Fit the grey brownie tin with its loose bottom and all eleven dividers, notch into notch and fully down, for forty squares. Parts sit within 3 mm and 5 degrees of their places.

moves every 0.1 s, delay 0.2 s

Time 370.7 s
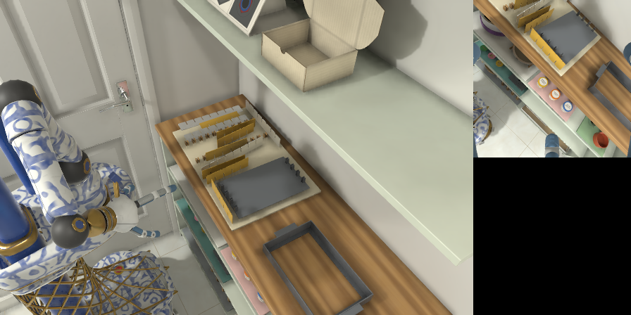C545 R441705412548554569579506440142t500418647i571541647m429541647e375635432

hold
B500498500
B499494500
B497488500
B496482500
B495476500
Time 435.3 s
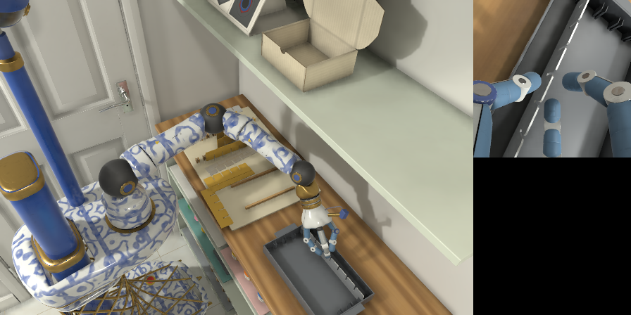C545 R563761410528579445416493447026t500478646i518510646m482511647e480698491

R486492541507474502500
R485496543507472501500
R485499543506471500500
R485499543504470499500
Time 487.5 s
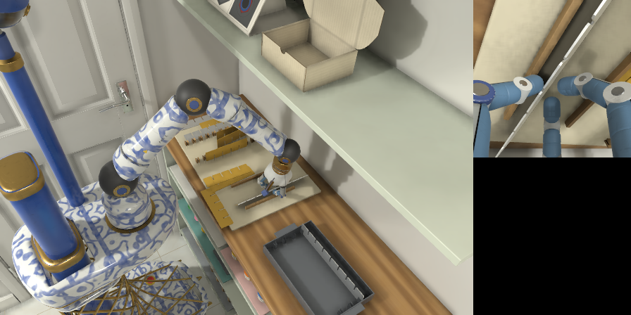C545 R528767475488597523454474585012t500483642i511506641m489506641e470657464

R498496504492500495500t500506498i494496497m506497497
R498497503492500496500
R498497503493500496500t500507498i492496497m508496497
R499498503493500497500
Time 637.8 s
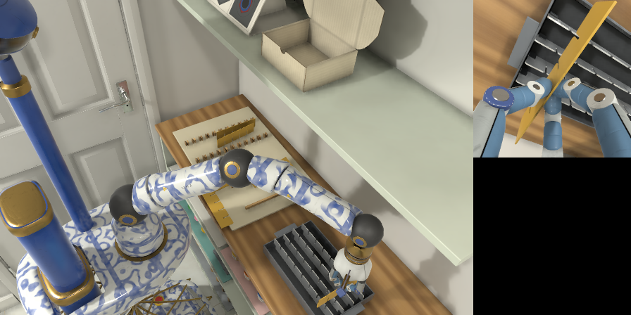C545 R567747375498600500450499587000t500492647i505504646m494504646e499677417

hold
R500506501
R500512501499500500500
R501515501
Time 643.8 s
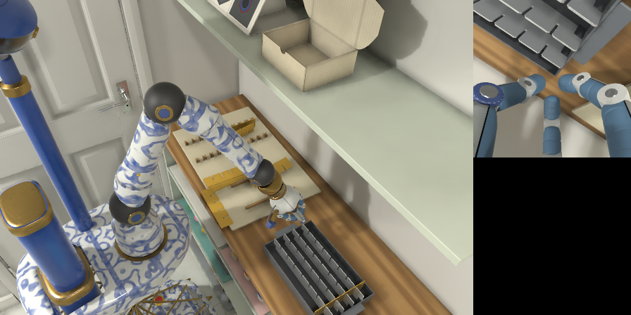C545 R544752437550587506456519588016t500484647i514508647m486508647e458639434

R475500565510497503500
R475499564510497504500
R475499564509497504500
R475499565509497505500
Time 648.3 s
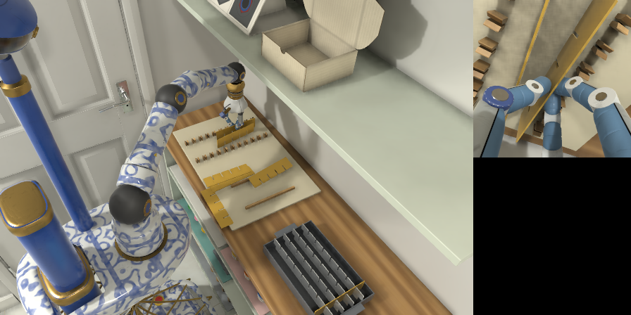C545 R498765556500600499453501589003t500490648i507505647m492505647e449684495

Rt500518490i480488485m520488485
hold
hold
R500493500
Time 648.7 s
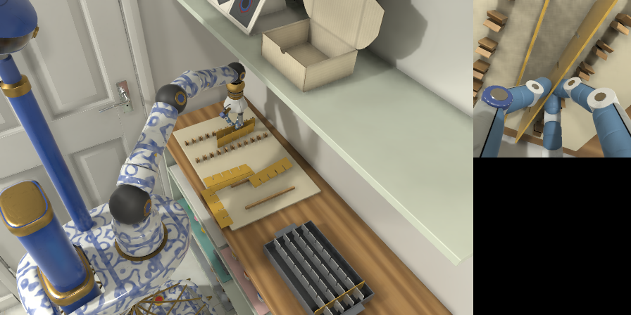C545 R498765556500600499453501589000t500491646i505504646m494504646e449684495

R500484500
R500473499
R501466497
R505461487
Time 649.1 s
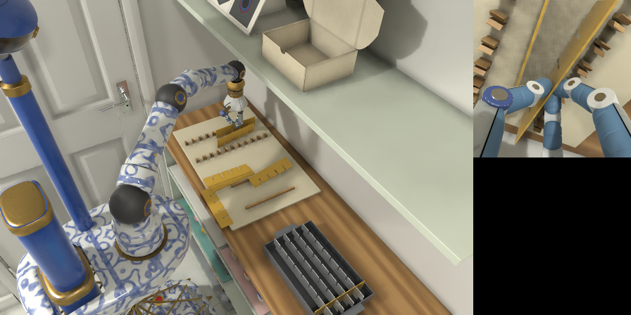C545 R498762556500600499454501589000t500491646i505504646m494504646e449683494

R510463473e495471485
R517475456e493465480
R522490443500499500500e496464476
R525498436e500466474
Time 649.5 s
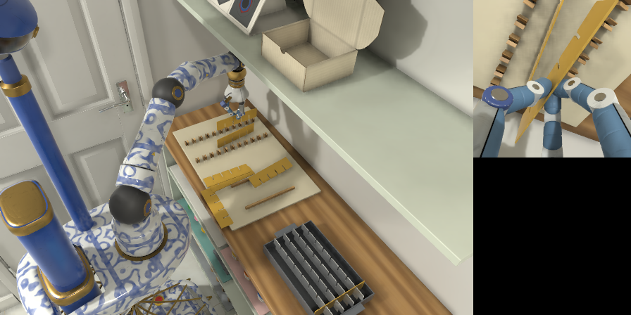C545 R500748551500600499454501589000t500491646i505504646m494504646e448674490

R526499434e503471474
R526499435e506476475
R526500435e508480476
R526500435e510483476
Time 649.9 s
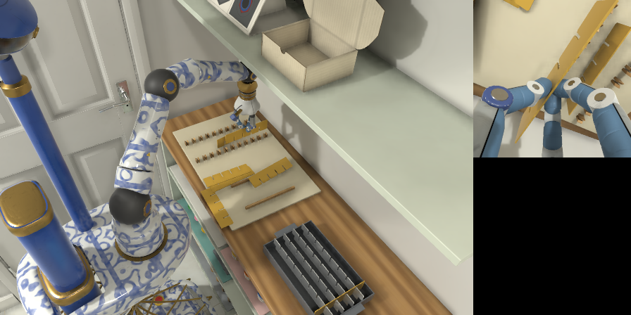C545 R509745526499600500453500588000t500491646i505504646m494504646e447659479

R525500435499499500500e511485477
R525500435e512488477
R526499435e514491478
R526499435e515494479
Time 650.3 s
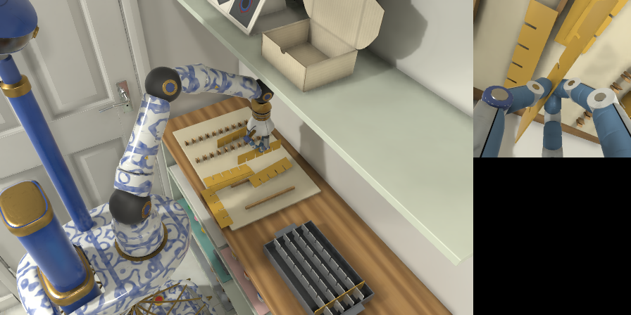C545 R518745503499600500453500588000t500491646i505504646m494504646e451652469

R526499435e516495480
R525500435
R525500435499499499500
R525500435
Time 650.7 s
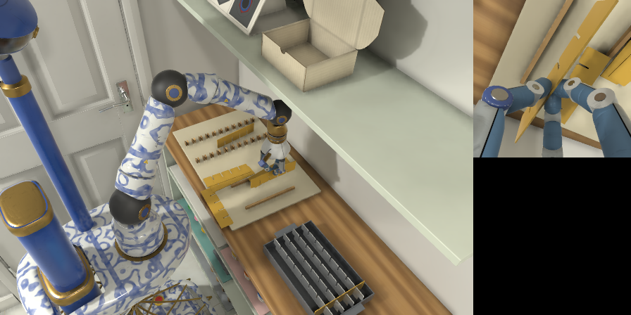C545 R530745472498600500452499588000t500491646i505504646m494504646e457649460

R525499435e523505482
R526499435
R526500436
R525500435499499500500
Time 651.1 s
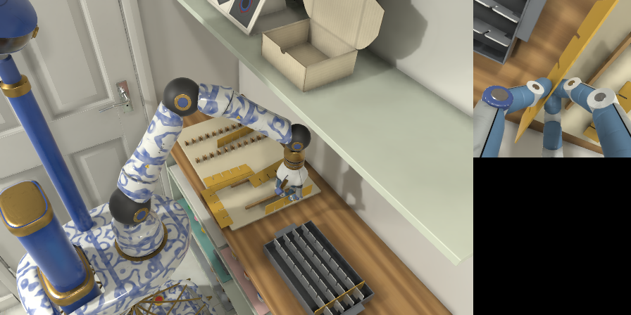C545 R540745445499600500451500587000t500491646i505504646m494504646e466649451

R525500435
R525500435e529518474
R525500435e529520472
R524499439e527521469
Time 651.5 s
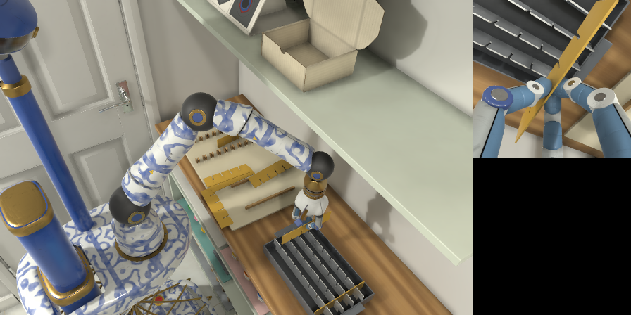C545 R550745419498600500450499587000t500491646i505504646m494504646e478654441

R522500443e524522467
R518506453e521522471
R514511465e516520478
R508515481
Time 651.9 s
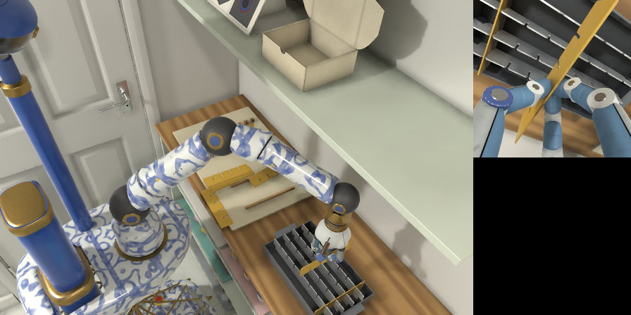C545 R560745393498600500450499587000t500491646i505504646m494504646e490663428

R503516492
R500510499
hold
hold
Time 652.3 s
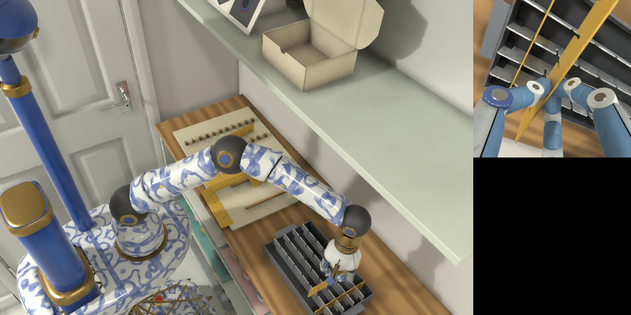C545 R564751383498600500450499587000t500491646i505504646m494504646e495670421

hold
R500502501499499499500
R500503501
R500504501499499499500
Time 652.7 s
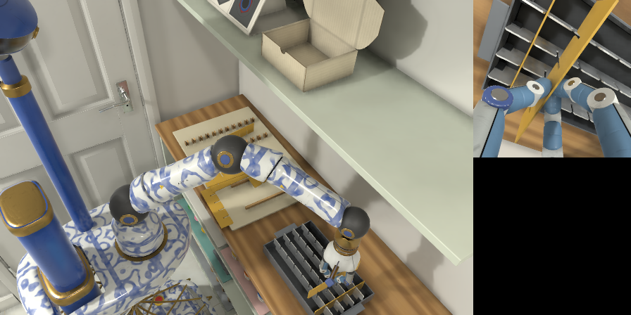C545 R563752383498600499450500587000t500491646i505504646m494504646e495669422

R500504500
R500504500
R499505500
R499506499
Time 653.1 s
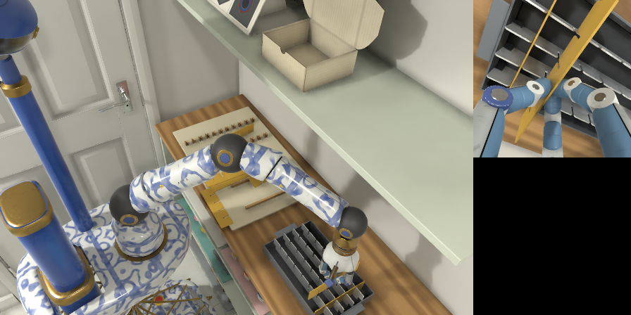C545 R564753383500600498449501586000t500491646i505504646m494504646e495669422

R500506500
R500506500
R500507500
R500510500
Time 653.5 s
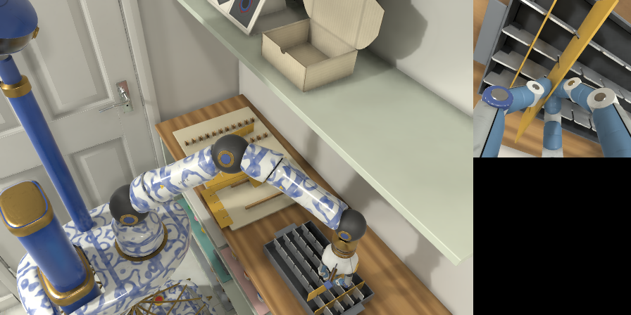C545 R563756383499600498449501586000t500491646i505504646m494504646e495670422

R500512500
R500513500
R499512500
R499509500
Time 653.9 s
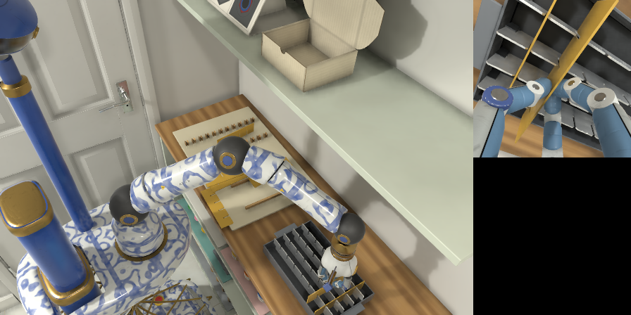C545 R563760383500600498449501586000t500491646i505504646m494504646e496671422

R500505500
hold
hold
hold
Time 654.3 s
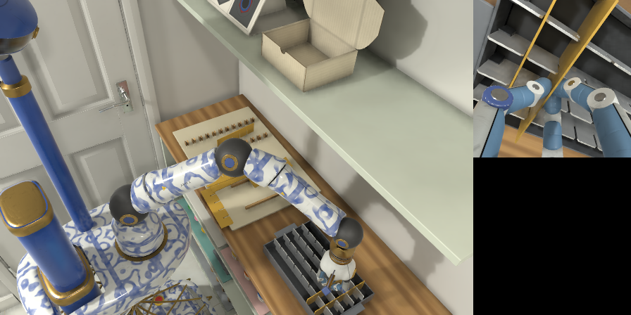C545 R563764383499600498449501586000t500491646i505504646m494504646e497673422

Rt500508496i490494494m510494494
R499499501t500501500i499500500m501500500
R499497501t500499500i501500500m499500500
R499495501t500499499i501500499m499501499
R500492500t500499499i502501499m498501499
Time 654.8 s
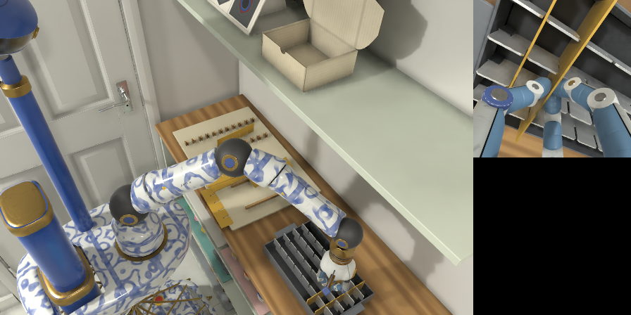C545 R563764383500600498449501586000t500491647i506505647m494505646e497673422

R500490500t500498499
R501490497t500494500i506503500m495502500
R503491495t500495500
R504495494t500497501m496502501
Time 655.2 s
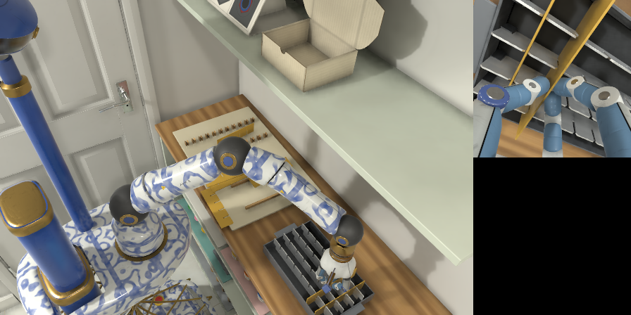C545 R563761383500600498449501586005t500488646i508506646m492506646e496671422

R503500494m497501501
R502504496t500501500
R501507498
R500507500i501500500
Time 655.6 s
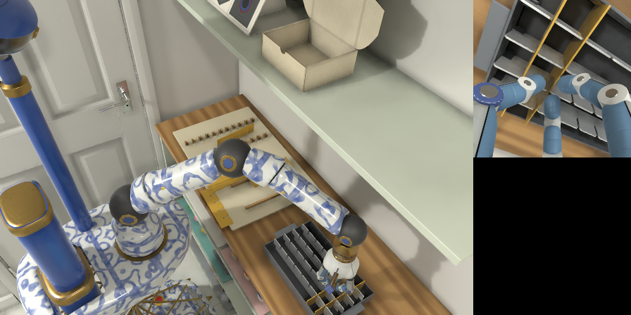C545 R564759381500600498449501586015t500483647i513508646m487508646e497672420

R500505501
R500503501e502503504
hold
R500502500
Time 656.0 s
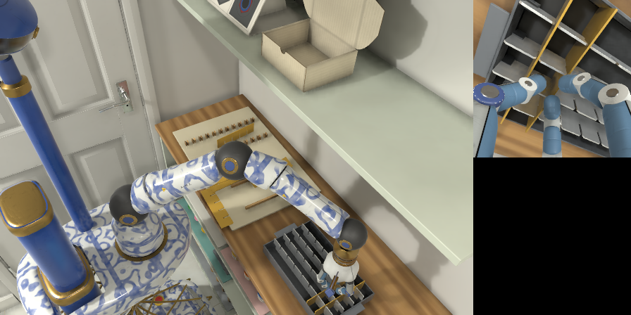C545 R565761381500600498449501586015t500484647i514508646m487508646e497673420

Ri500500501
Rm499501501
hold
R500501500m499502501
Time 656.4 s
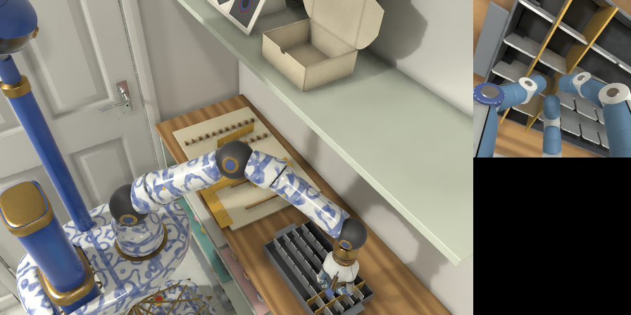C545 R565762381500600498449501586015t500484647i514508646m487507646e498674421

R500495500m498502501
R499487502
R495479510499500498500m499500500
R491476521499500495500m500499500
R485482536499500491500
